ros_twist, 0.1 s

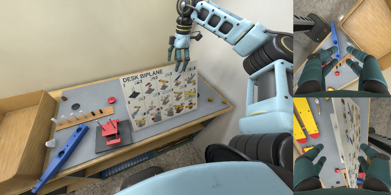R 506 -330 284, -7 2 -100, -98 16 7, 87, tips 19 -52 131, 19 51 131, -19 50 132, -19 -51 131. L 361 358 288, 0 0 -100, 71 70 0, 19, tips 19 18 131, 19 -18 131, -19 -18 131, -19 18 131. Base. Head -21 50. Camera 125 -27 574, 59 -23 -77, -35 -94 0

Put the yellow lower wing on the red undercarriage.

right_twist: {linear: {x: -0.002, y: -0.276, z: -0.003}, angular: {x: -0.03, y: -0.08, z: -0.41}}
right_gripper: {position: 0.086}
right_thumb: {thumb_x: 0.000, thumb_y: 0.000, thumb_z: 0.000}
right_index: {index_x: 0.000, index_y: 0.000, index_z: 0.000}
right_middle: {middle_x: 0.000, middle_y: 0.000, middle_z: 0.000}
right_ring: {ring_x: 0.000, ring_y: 0.000, ring_z: 0.000}
left_twist: {linear: {x: 0.000, y: 0.000, z: 0.000}, angular: {x: 0.00, y: 0.00, z: 0.00}}
left_gripper: {position: 0.019}
left_thumb: {thumb_x: 0.000, thumb_y: 0.000, thumb_z: 0.000}
left_index: {index_x: 0.000, index_y: 0.000, index_z: 0.000}
left_middle: {middle_x: 0.000, middle_y: 0.000, middle_z: 0.000}
left_ring: {ring_x: 0.000, ring_y: 0.000, ring_z: 0.000}
cmd_vel: {linear: {x: 0.000, y: 0.000}, angular: {z: 0.00}}
head: {pan: 0.00, tilt: 0.00}
